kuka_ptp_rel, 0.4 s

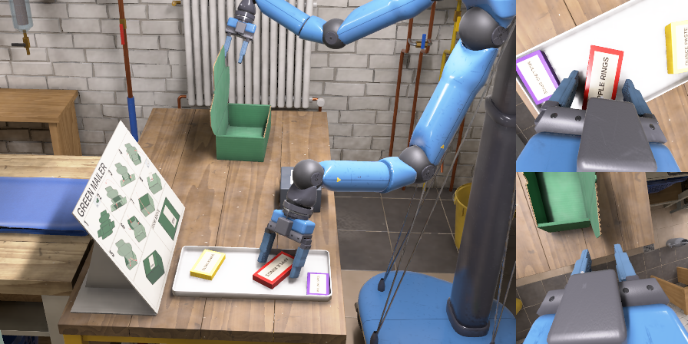R joints 27 50 64 33 -107 -101, 687 -394 207, 29 43 -85, 96 -13 27, 45. L joints 24 17 88 -13 -79 26, 569 488 23, 31 38 -87, 77 -64 0, 83. Torso joints 721. Base. Camera 644 1732 1008, -2 -86 -51, -100 2 0

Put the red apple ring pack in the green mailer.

L: PTP_REL {A1 -0.02, A2 0.06, A3 -0.02, A4 -0.03, A5 -0.07, A6 0.02}
L: GRIP(45.5)
